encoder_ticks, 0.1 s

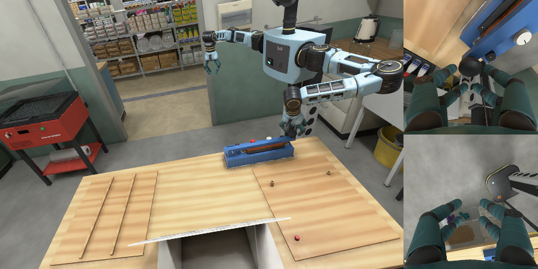R joints 86 86 -72 125 -82 102 70, 363 -339 270, 0 0 -100, -87 50 0, 30, tips 19 -23 131, 19 23 131, -19 24 131, -19 -24 131. L joints 88 101 -103 135 -82 89 -26, 237 325 144, -31 -17 -93, 51 -86 -1, 45, tips 18 29 131, 19 -32 132, -19 -12 127, -19 12 127. Torso joints 750. Base. Camera 851 947 770, -20 -78 -60, -93 35 -14
3026,3027,1234,3474,1116,3209,2846,30,19,-23,131,19,23,131,-19,24,131,-19,-24,131,3054,3198,871,3586,1116,3059,1751,45,18,29,131,19,-32,132,-19,-12,127,-19,12,127,750,0,0,2048

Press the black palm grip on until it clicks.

3026,3028,1234,3474,1117,3209,2846,30,19,-23,131,19,24,132,-19,23,131,-19,-24,131,3079,3206,884,3594,1138,3089,1758,51,18,32,131,19,-33,132,-19,-30,131,-19,31,131,750,0,0,2048
